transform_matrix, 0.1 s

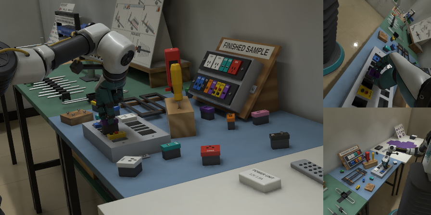R 376 -334 79, 0 1 -100, 36 93 1, 17, tips 15 30 124, 24 62 125, 6 62 125, -10 42 56, -22 42 51. Base. Camera -455 -1461 455, 65 72 -25, 72 -69 -10
matrix: -0.933 0.359 0.004 0.376 0.359 0.933 0.013 -0.334 0.001 0.013 -1.000 0.079; gripper: 0.017; thumb: 0.015 0.030 0.124; index: 0.024 0.062 0.125; middle: 0.006 0.062 0.125; ring: -0.010 0.042 0.056; little: -0.022 0.042 0.051
base: 0.000 0.000 0.000

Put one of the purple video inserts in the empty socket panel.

matrix: -0.933 0.359 0.006 0.376 0.359 0.933 0.014 -0.334 0.000 0.015 -1.000 0.070; gripper: 0.002; thumb: 0.016 0.046 0.119; index: 0.022 0.053 0.122; middle: 0.006 0.054 0.122; ring: -0.010 0.042 0.057
